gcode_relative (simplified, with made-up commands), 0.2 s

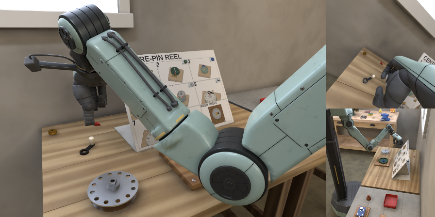R 674 80 123, 0 -2 -100, 84 -55 1, 14, tips 22 33 128, 23 80 130, 8 52 90, -13 49 80. Base. Camera 198 364 365, 58 -72 -37, -77 -63 1

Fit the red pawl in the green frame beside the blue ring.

G91 G1 X47.6 Y-15.0 Z-7.4 A0.2 B0.2 C-4.6 S14.4
